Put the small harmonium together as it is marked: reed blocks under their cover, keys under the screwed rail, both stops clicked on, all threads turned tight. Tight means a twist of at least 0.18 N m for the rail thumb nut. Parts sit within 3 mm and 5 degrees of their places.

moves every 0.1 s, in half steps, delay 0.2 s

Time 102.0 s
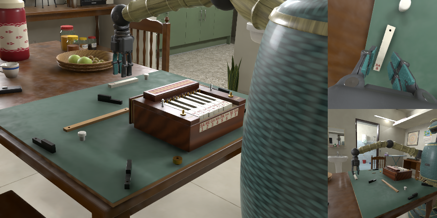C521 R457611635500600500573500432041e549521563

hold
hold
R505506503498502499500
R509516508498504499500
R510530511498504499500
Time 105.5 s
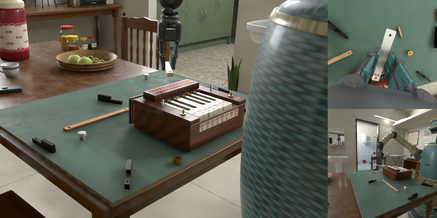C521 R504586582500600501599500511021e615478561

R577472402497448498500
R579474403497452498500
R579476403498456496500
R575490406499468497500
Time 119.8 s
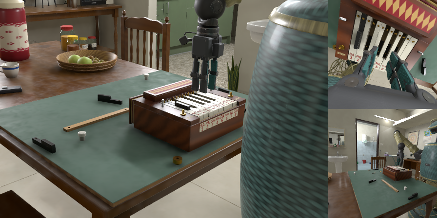C521 R534586524500600499559501581034e636471552

R598502577503478499500
R591502573502480497500
R574504559502484497500e600604496
R552504541502488497500e570618509
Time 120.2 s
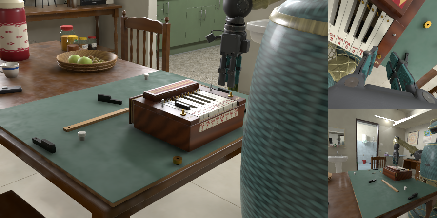C521 R555586540499600499545501589034e669491554

R541502533502490497500e556634517
R539502532502492497500e545642515
R542504531501492498500e537638505
R542516531501490498500e534640498
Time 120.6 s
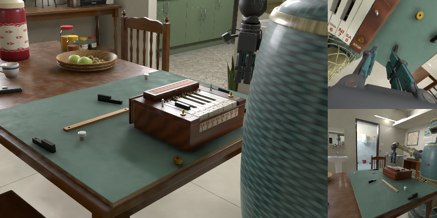C521 R568587550499600499536501593034e688519555

R542530534501488498500
R544540538501488498500e526628481
R541550533501488498500e526596474
R531568525502486497500e523566475
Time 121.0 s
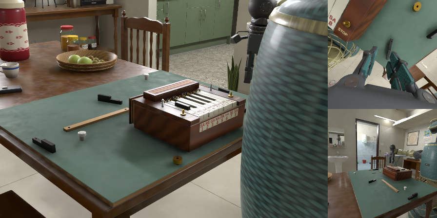C521 R577590557499600499529501596034e696552555

R519572515502488497500e520538480
R506552506503494499500e510508488
R500528500e503498495
R499510497e498498499
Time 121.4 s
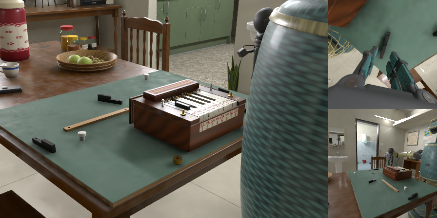C521 R583603563500600499520501598034e701567550

hold
hold
R500500500500498500500
hold
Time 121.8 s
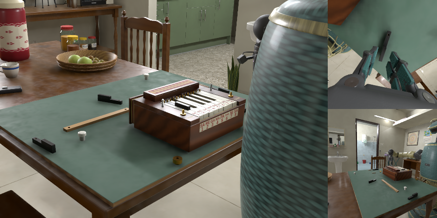C521 R584607563500600500519500598034e701567549

hold
R498510499500502500496
R498522499
R498534499499502497500
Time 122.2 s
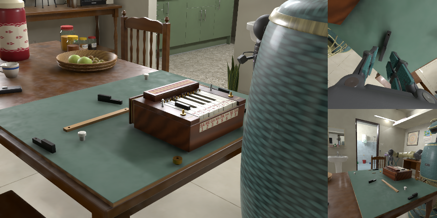C521 R584607563500600500518500598034e702567549

R498540499
R498530499
R500518500
hold
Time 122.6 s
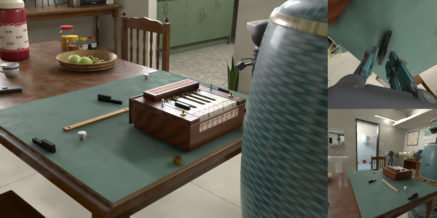C521 R583613563501600500520500598030e701566549

hold
R499498497502500501476
hold
R500500500500500500500
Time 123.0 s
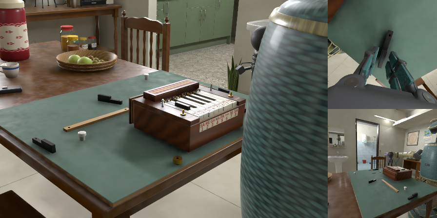C521 R583616563501600500520500598030e702567549

hold
R498500499
hold
hold
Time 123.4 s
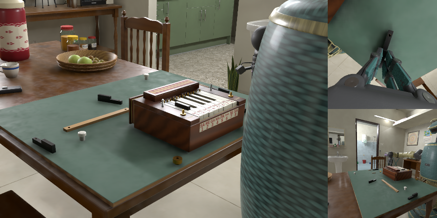C521 R583616563501600500520500598011e702568549

hold
R501488498
R501472498
R498448499500502500500
R498426499500504500500
R497404498498508499500e488456516
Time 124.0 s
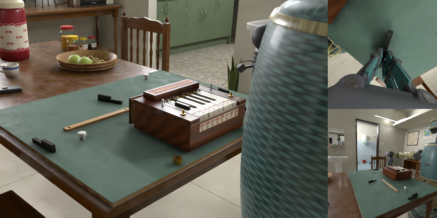C521 R584613563501600500520500598011e702568549

R491390492498514499500
R470396476499518497500
R448408459501520498500
R424442444498520499500
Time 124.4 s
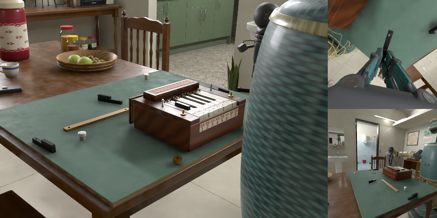C521 R583594562500600500526500597011e700560552

R411472431498520499500
R403492426498520499500
R401500425499520502500
R404502424499520502500
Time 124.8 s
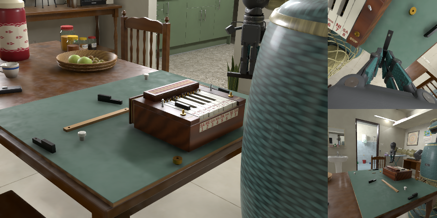C521 R568581551502600500540499592011e686534560

R404502424499520502500
R403502426497520501500
R401502425497520501500
R403504426498518503500
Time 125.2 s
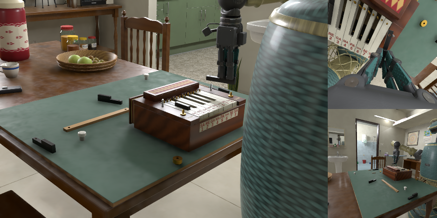C521 R548581536503600500553498585011e661507566

R408508429498518503500
R422516440499516502500e383440487
R441526455497512501500e404458486
R465528473
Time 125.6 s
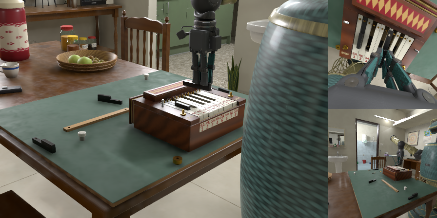C521 R528581520503600499564499577011e631488565

R486526489
R497516498499502502500
hold
hold
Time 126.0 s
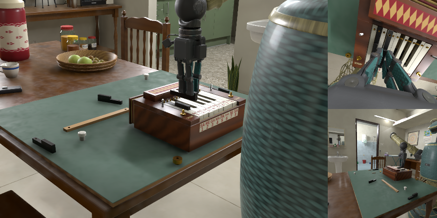C521 R519586513504600498568499574011e617483564

hold
hold
hold
R500502500
R502506501502500501500
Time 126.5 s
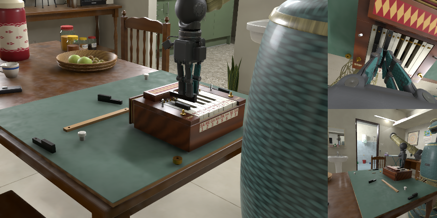C521 R519587514503600498568500573011e616483564

R502508501
R500506500
R500504500
R500504500
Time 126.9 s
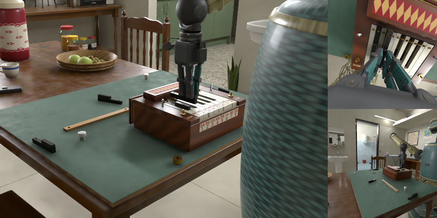C521 R519589514503600499568499573011e617483564

R500506500
R500510500
R500512500
R500510500
